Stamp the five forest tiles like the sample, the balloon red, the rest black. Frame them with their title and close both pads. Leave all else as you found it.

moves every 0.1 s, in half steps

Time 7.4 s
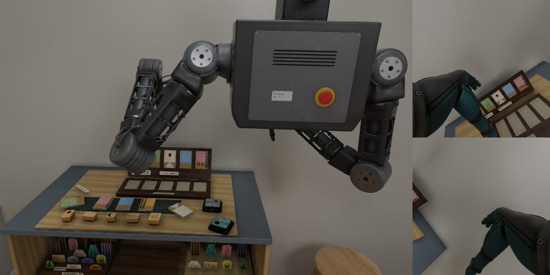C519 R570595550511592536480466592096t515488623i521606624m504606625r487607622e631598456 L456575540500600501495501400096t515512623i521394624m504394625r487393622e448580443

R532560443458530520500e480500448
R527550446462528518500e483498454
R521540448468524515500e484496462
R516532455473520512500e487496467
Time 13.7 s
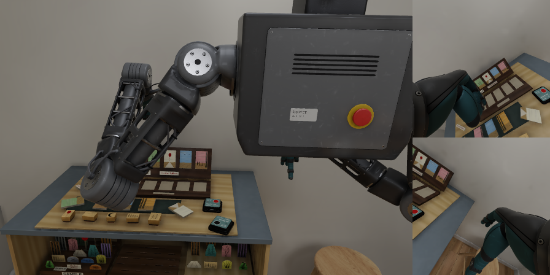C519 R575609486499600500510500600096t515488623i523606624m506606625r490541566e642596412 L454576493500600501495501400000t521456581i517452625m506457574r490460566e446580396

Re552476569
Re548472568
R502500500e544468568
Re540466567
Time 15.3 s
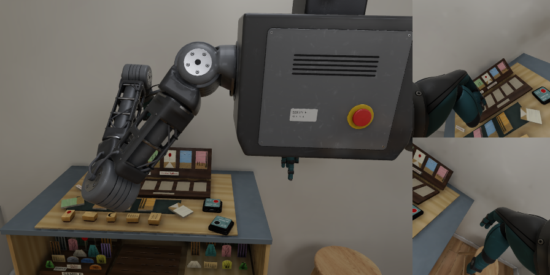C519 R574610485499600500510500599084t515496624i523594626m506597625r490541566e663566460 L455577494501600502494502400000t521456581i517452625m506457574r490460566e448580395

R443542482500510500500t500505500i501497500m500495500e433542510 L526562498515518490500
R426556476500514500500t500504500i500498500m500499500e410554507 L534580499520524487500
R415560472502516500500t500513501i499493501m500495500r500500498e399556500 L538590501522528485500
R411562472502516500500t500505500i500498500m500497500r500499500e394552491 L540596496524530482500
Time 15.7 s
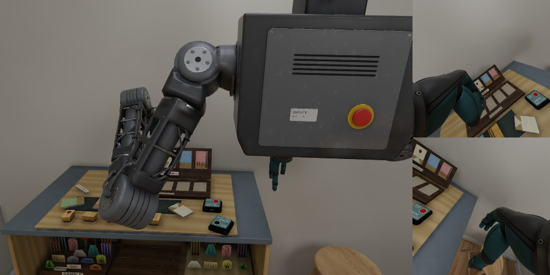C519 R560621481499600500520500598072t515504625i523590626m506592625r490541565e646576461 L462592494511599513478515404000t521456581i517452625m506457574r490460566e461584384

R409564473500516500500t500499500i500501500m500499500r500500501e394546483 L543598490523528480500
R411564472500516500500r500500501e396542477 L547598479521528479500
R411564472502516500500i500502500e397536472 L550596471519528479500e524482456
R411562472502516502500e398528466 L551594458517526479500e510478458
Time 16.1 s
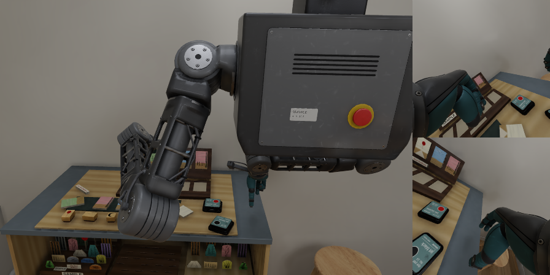C519 R541634476500600500531500595073t515503625i524591626m506591625r490540566e624584457 L472612491529593524463534413000t521456581i517452625m506457574r490460566e471583374

R411562472502516502500e400522462 L551590448515524480500e503474461
R422556477500514500500e408514463 L554584442513522478500e510482470
R435548481500512500500e420506465 L554580438513522480500e503482477
R450534487500510502500e441502472 L555578435511522480500e508490485
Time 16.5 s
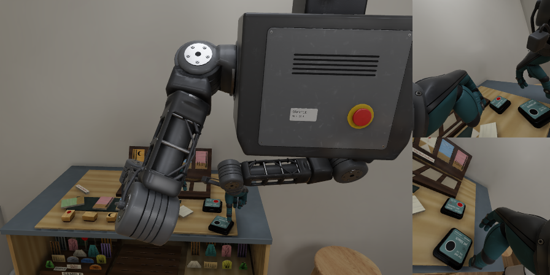C519 R524646471500600500541500591073t515503625i524591626m506591625r490540566e605587450 L484630479546585527456548424000t521456581i517452625m506457574r490460566e473579367

R468524490502506502500e461500481 L555576433509520480500e497494492
R483512494 L550570440507518481500e502502500
R493504497500500500500 L541560450506516485500e501506506
L531544463504512487500e499506508
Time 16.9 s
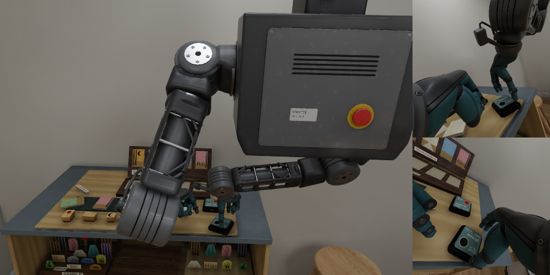C519 R520649469500600501544499590073t515503625i524591626m506591625r490540566e599588447 L494644467560576525454558433000t521456581i517452625m506457574r490460566e473579367

L521530475501508492500e497504507
L510516486499504496500e499502504
hold
hold
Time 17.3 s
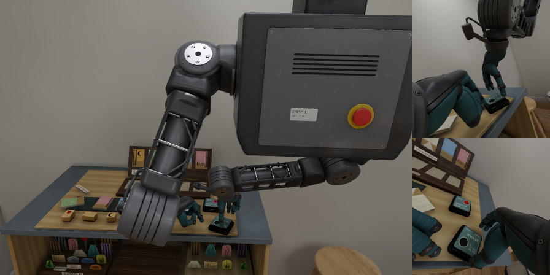C519 R520649469500600501544499590073t515503625i524591626m506591625r490540566e599587447 L497648463564573523454560435000t521456581i517452625m506457574r490460566e473579368

hold
hold
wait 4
Re497496508
Re496484525
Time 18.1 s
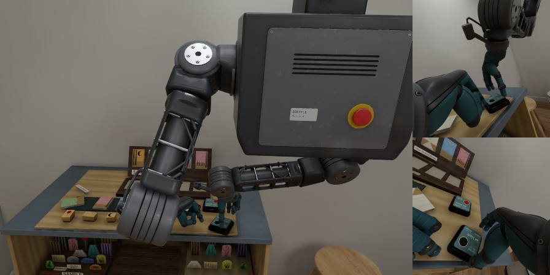C519 R520649469500600501544499590073t515503625i524591626m506591625r490540566e599587448 L497648463564574523454560435000t521456581i517452625m506457574r490460566e473579368

R500500502e492476540
Re490470542
R498502502i500501500m500499500e487472536 L502502500
R490502503t500506500i500498500m500496500r500500499e486484516 L512502496500498502500e501496494
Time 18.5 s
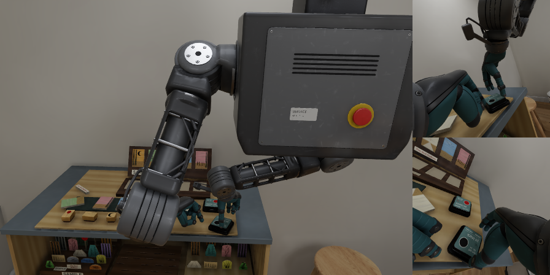C519 R519649470500600501544499590073t515503625i524591626m506590625r490540566e597582455 L498648463564574523454560435000t521456581i517452625m506457574r490460566e473579368

R485508506498498500500t500501500i500501500m500499500r500499500e488498498 L523504493e500492488
R484518504t500509500i500496500m500496500r500500499 L533512487501496504500e502488486
R486526504498498502500t500497500i500500499m500502500r500500501 L534518487501494504500e510492486
R494526503 L525520490
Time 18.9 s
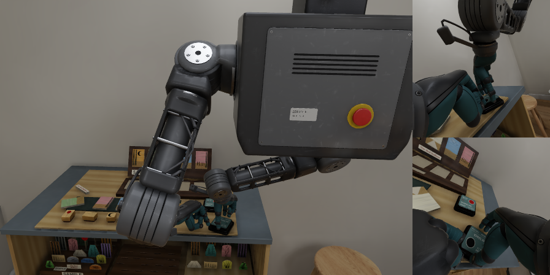C519 R516653471499600500542501591067t515507625i524589625m506588625r490540566e594582454 L504651461561575525455559433000t521456581i517452625m506457574r490460566e474577365

R498518502i500502500e492496501 L512516496
R500508500500500500500e495494505 L500510500
R498502502
L500502500
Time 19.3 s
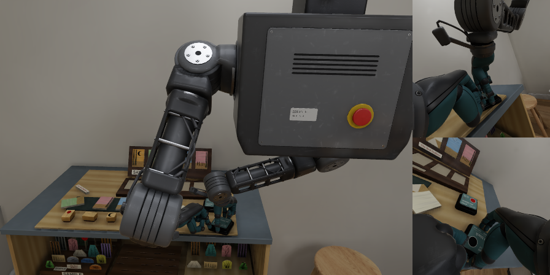C519 R516655471499600500542501591072t515503625i524591625m506590625r490540566e593581455 L504653461561575525455559433000t521456581i517452625m506457574r490460566e475578366

hold
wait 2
Ri500499500m500499500
Rt500510500i500488500m500488500
hold
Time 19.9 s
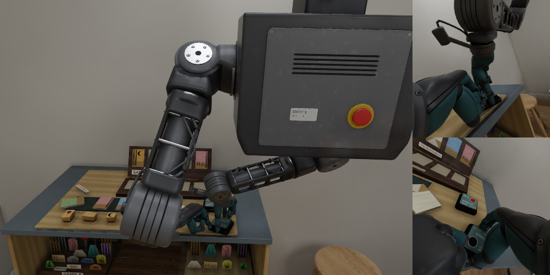C519 R516655471499600500542501591068t515505625i524588626m506587625r490540566e593581455 L504653461561575525455559433000t521456581i517452625m506457574r490460566e475578366

Rt500510500m500495500
Rt501512500m500494499r500500499
Rt503538493i499484498m500482495r500500497
Rt506559479i498471494m499470490
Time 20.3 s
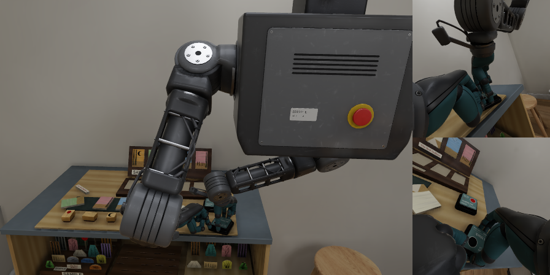C519 R516655471499600500542501591060t515509625i524583626m506583625r490540564e593581455 L504653461561575525455559433000t521456581i517452625m506457574r490460566e475578366

Rt506562475i497467492m499468489r500500497
Rt507563472i497464490m499466488r500500497
L502506502
Rt506557478i497468493m500470491r500500497 L507512503e491504507
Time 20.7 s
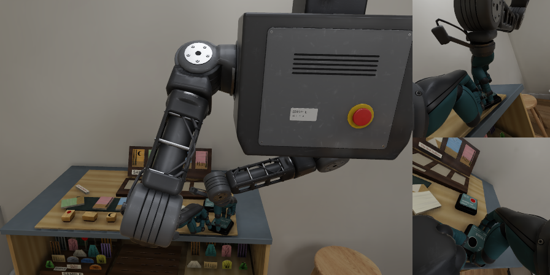C519 R516655471499600500542501591058t515509625i524582625m506582625r490540561e593581455 L505653461561575525455559433000t521456581i517452625m506457574r490460566e475578366

Rt504551483i497473495m500475493r500501497 L508518503500502500500e485504510
Rt503544488i498478496m499479494 L504520501e484504512
R500496498t502535492i498481497m499482496r500501497 L500514500e491504509
R500488498t502527496i499486498m499487497e504504497 L500506498e496500503
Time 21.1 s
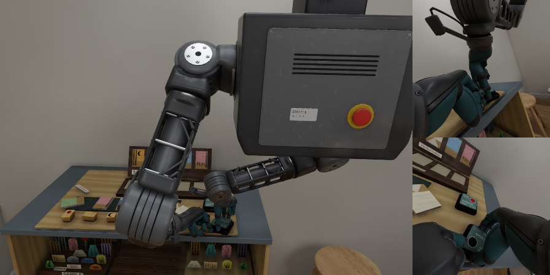C519 R516654470499600500542501591059t515508625i524582625m506582625r490541558e593581455 L505657461561575525454559434000t521456581i517452625m506457574r490460566e473579368

R500480500t501518498i499490499m500491498r500501497e507506495 L498502498e498500498
R500476500t501512499i500494499m500494499e509508495
R500476500t501515499i499493500m500493499r500501499e507506495
R500482500t502528497i499487499m500488498r500501501e507506493
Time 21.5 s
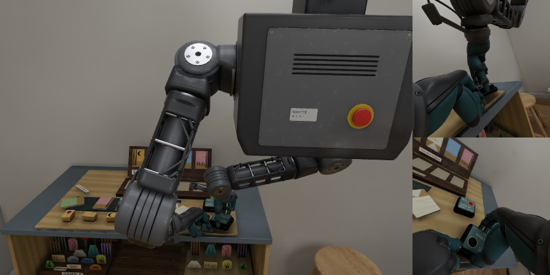C519 R516650470499600500542501591061t515507624i524583625m506583625r490542555e595582454 L505657461561575525454559434000t521456581i517452625m506457574r490460566e472579368

R500488500t503546488i498477496m500478494r500500502e503504495
Rt506564474i497466491m499468489e502502498
Rt506564473i497465491r499500500
Rm499467488r500501499
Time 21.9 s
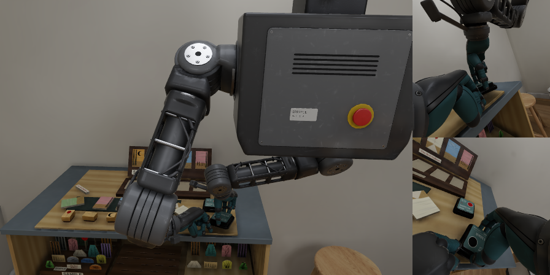C519 R516649471499600500542501591058t515509624i523582625m505582625r489543557e596583453 L505657461561575525454559434000t521456581i517452625m506457574r490460566e472579368

Rt506559477i498468492m500470490
Rt505553483i498472494m500474492 L497498496
Rt504545488i498477496m500478494r500500499 L493494491
Rt503537492i498481497m500482496r500501498 L490488487
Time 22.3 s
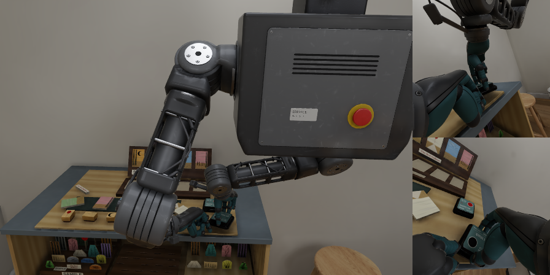C519 R516649471499600500542501591059t515508625i524582625m506582625r490543556e596583453 L504656460561575525454559434000t521456581i517452625m506457574r490460566e472579368

Rt502529495i499485498m500486497 L488482488
Rt501520498i499490499m500490498r500501498 L493484491
Rt501513499i499493499m500494499r500500499e496488517
Rt501515499m500493499r500500501e492478527
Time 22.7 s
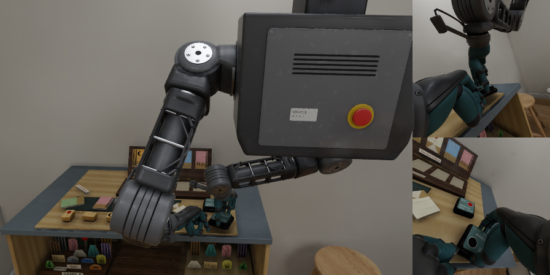C519 R516649470499600500542501591061t515507624i524582625m507582625r490544554e595582454 L503654458561575525454559434000t521456581i517452625m506457574r490460566e471577365

R500502502t502528497i499487499m499488498r500499502 L500496502
R500510500t503545490i498478497m499479495r500499503 L500492500
R502518498t506562475i497468492m499469489 L500490498
R500522500t507564473i497465491m499467488e500512484
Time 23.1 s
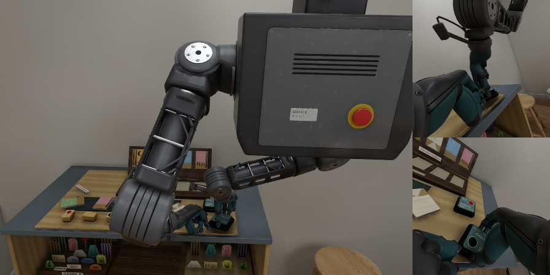C519 R516651470499600500542501591058t516509624i523582625m506582625r490543557e594581456 L503652458561575525454559434000t521456581i517452625m506457574r490460566e471576365

R500522500i498466491m499468488r500500499
R500520500t506559477i498468492m500470490
R500514500t504554482i498472494m500474492e494496503
Rt503546487i498476496m500477494r500501499
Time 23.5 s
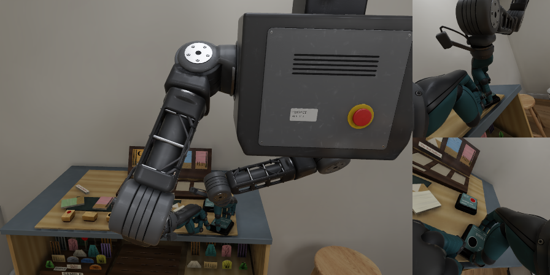C519 R516655470499600500542501591059t515509625i523582625m506582625r490543556e594582454 L503652458561575525454559434000t521456581i517452625m506457574r490460566e471576364

Rt502538491i499480497m500481495
Rt501530495i500484498m500485497r500501498
Rt500521498i500489499m500490498
Rt500513499i500493499m500493499r500500499
Rm500494499r500500501 L502502502
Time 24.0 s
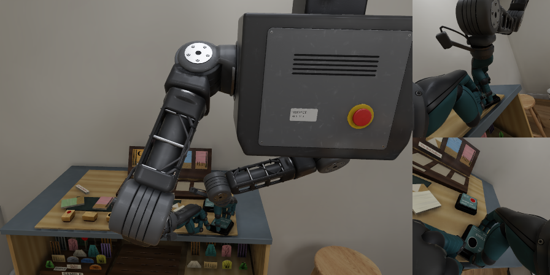C519 R516655471499600500542500591060t515507624i524582625m506582625r490544554e594582454 L503652459561575525454559434000t521456581i517452625m506457574r490460566e471576364

Rt501524498i499489499m500490498r500499502 L507504507
Rt503540492i498481498m499482496r500499503 L510510513
Rt506559480i497470494m499471491 L510514515
Rt507565472i497465491m499467488r500500501 L510518511
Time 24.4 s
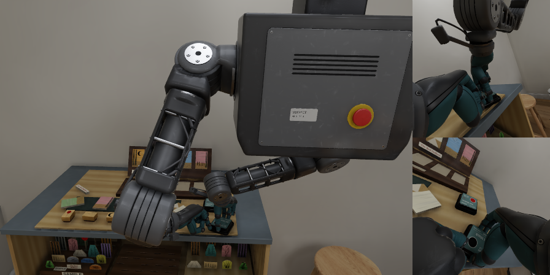C519 R516655470499600500542501591059t515508624i524582625m506582625r490543557e594582454 L505654461561575525454559434000t521456581i517452625m506457574r490460566e472578366

Rr500500499 L507518505
R500498500t506561476i497468492m499470490 L502516502
R500490500t506555481i497472494m499473492e504504497 L498508498
R500482500t505548486i498476495m499477493r500501499e507506495 L497502496
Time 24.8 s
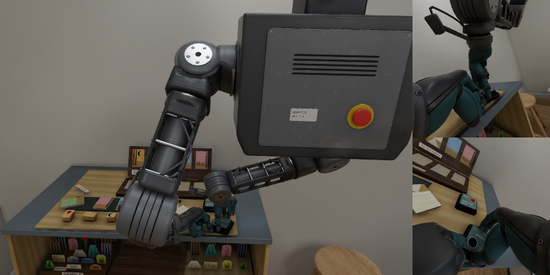C519 R516654470499600500542501591058t515508625i523582625m506582625r490543556e594582454 L506657461561575525454559434000t521456581i517452625m506457574r490460566e473580368

R500478500t504540491i499480497m499480495e509506495
R500478500t503532495i499484498m499485497r500501498e507506495
R500480500t502523497i499489499m500489498e507506493
R500486500t501514499i500493499m500493499e505506493
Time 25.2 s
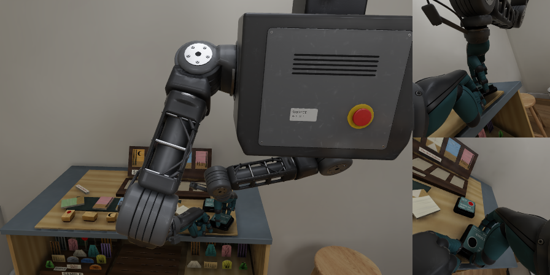C519 R516650471499600500542501591060t516507625i524582626m506582625r490544554e595583453 L505657461561575525454559434000t521456581i517452625m506457574r490460566e473579368

R500492500t500514499m500494499r500500501
Rt501524498i499489499m500490498r500499502
Rt502540492i498481498m499482496r500499503
Rt505559479i497470493m499472490
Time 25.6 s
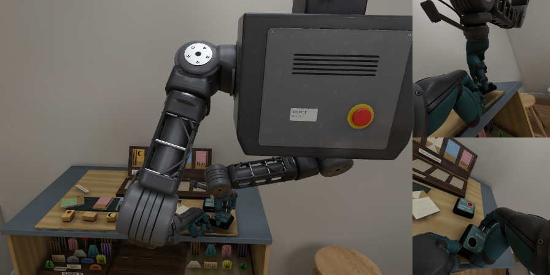C519 R516649471499600500542501591060t516507624i524582625m506582626r490543556e596584452 L505657461561575525454559434000t521456581i517452625m506457574r490460566e473579368

Rt507565472i497465491m499467488r500500501
Rr500500499
Rt506560476i498467492m499469489 L495496495
Rt505555481i498471493m499473491 L490492489
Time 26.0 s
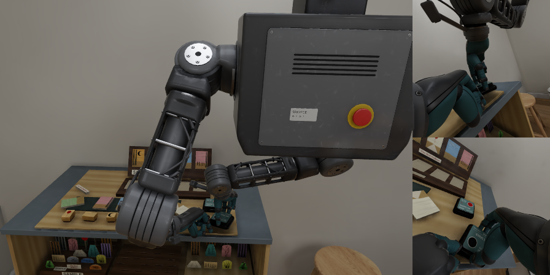C519 R516649471499600500542501591058t516508625i524581625m506581625r490543556e596583452 L505657461561575525454559434000t521456581i517452625m506457574r490460566e473579368

Rt503548486i498476495m500477493r500501499 L488486486
Rt502540491i498480497m500481495 L490484487
Rt501532495i499484498m500485497r500501498e497492510 L493488493
Rt501523497i499489499m500489498e493484521 L497494496
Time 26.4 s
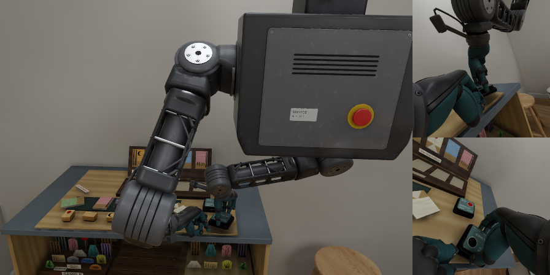C519 R516649470499600500542501591059t515508625i524582626m506582625r490544555e596583453 L503654458561575525454559434000t521456581i517452625m506457574r490460566e472577365

Rt500514499i500493499m500494499e492478525
R500506502t500513499i500494499r500500501 L500494500
R500514500t501522498i499490499m499490498r500499502 L500490500
R500520500t503539492i498481497m499482495r500499503 L500490500
